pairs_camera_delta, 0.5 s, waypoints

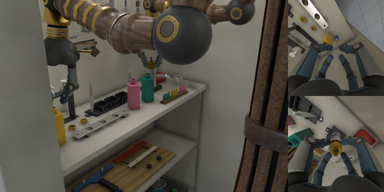R 38 -170 1401, 1 93 37, 72 -26 64, 54, tips 0 -37 179, 36 0 179, 0 37 179, -37 0 179. L -268 0 845, -12 93 34, 87 27 -42, 35, tips 0 27 179, 27 0 179, 0 -27 179, -27 0 179. Base. Camera 1354, -1 -93 -37

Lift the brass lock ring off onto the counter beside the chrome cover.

R: position x=+0 y=+1 z=+0 rotation rx=-0.1 ry=-0.2 rz=-0.2 grip=-9 thumb thumb_x=+0 thumb_y=+5 thumb_z=+0 index index_x=-5 index_y=+0 index_z=+0 middle middle_x=+0 middle_y=-5 middle_z=+0 ring ring_x=+4 ring_y=+0 ring_z=+0 | L: position x=+0 y=+0 z=+0 grip=-1 thumb thumb_x=+0 thumb_y=+0 thumb_z=+0 index index_x=+0 index_y=+0 index_z=+0 middle middle_x=+0 middle_y=+0 middle_z=+0 ring ring_x=-1 ring_y=+0 ring_z=+0 | base forward=+0 left=+0 turn_left=+0.0
